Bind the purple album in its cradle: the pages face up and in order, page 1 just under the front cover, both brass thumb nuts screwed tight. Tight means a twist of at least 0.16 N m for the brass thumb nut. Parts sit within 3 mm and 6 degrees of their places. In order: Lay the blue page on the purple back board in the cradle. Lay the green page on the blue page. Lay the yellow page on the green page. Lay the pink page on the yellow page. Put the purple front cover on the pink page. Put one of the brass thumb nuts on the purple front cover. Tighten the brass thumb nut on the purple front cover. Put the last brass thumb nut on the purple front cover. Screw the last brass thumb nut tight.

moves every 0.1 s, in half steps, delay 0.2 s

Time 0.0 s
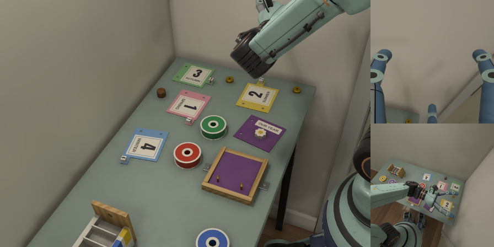C545 R555624470548507588587509452142t500418647i571541647m429541647e569557374

hold
B500502500
B500508500
B500516500
B500524500
B500529500
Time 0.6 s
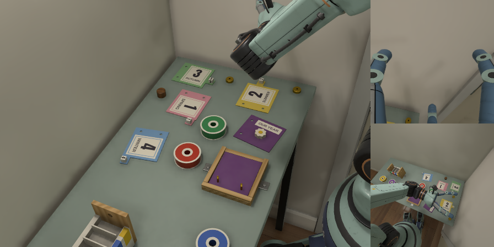C545 R555624468548507587587509452142t500418647i571541647m429541647e569557371

B500531500
B500531500
B500528499
B500524499
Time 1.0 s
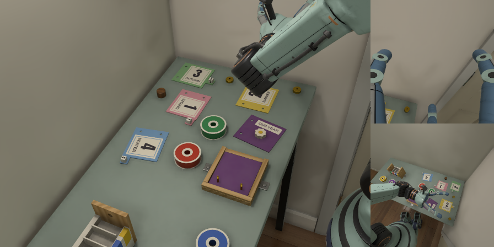C545 R554624456548507587587509452142t500418647i571541647m429541647e568557361

B500517500
B500509500
hold
hold
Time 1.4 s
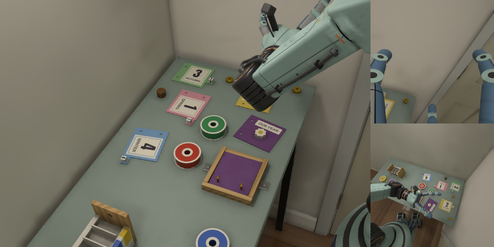C545 R554624446548506587587509452142t500418647i571541647m429541647e568557350

hold
hold
hold
R489504497502498508500t500512500i490494500m510494500
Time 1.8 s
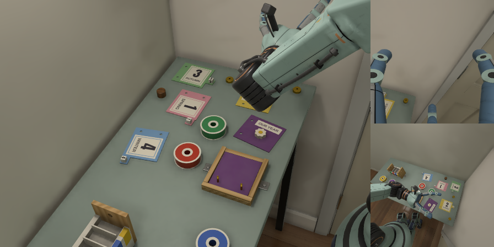C545 R554624447548507587587509451142t500418647i571541647m429541647e568557350

R477508495506494519500
R458514491512492534500t500510499i491495499m509495499
R442520486514490547500t500507499i491495499m509495499
R430524484515492556500t500506500i490495500m510495500
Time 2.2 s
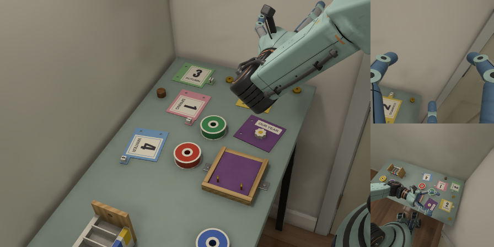C545 R549625445544509589586524455124t500430647i561535647m439535647e567557351

R422526483514494563500t500505500i490494500m510494500
R418528483513498566500t500506500i489494500m511494500
R417528482510500568500t500507500i490494500m510494500
R419528481507506567500t500508500i490494500m510494500
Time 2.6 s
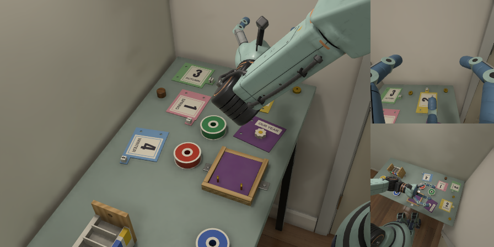C545 R534631442535515592571560463104t500437647i550529647m450529647e564558352

R420528482504510566500t500508500i490494500m510494500
R418528483502514565500t500509500i490494500m510494500
R418526483500520566500t500509500i490494500m510494500
R420526482498524563500t500511500i490494500m510494500
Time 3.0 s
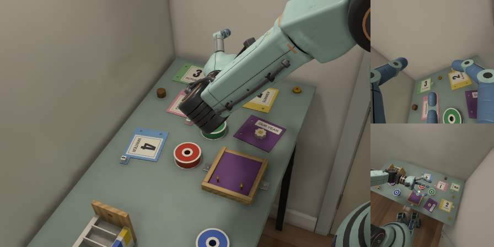C545 R516637439530526592530589465079t500446647i538522647m462522647e556560355

R420526482497526561500t500512500i489494500m511494500
R423524485494528560500t500512500i489494500m511494500
R423524485491532559500t500512500i495497500m505497500
R423524485490534556500t500512500i495497500m505497500
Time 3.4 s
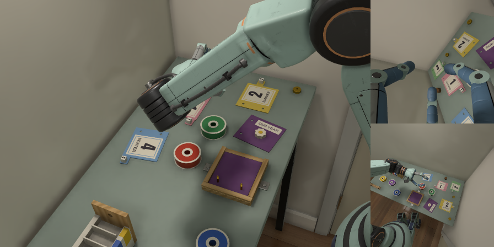C545 R498643435532541586480591464051t500460647i526515647m474515647e545564358

R426524486487536555500t500512500
R427522488484538554500t500507497i488493495m512493495
R427522488483540553500t500504500i499499500m501499500
R427522488480540550500
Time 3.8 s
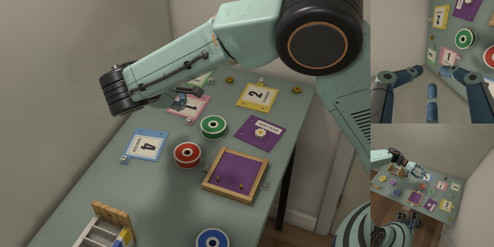C545 R482649431532561573435570470031t500475647i520512647m480512647e536569360

R429522487476540547500m495503502
R427522488472540545500
R428524489469540544500i501501500
R427526488464540543500
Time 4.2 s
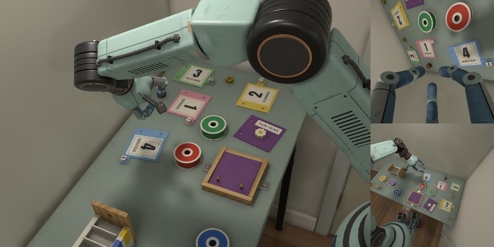C545 R464655428524584549406533490029t500477647i519511647m481511647e526578366

R430528488462538539500
R433536491458538536500
R439544492456536533500
R449554494466524521500
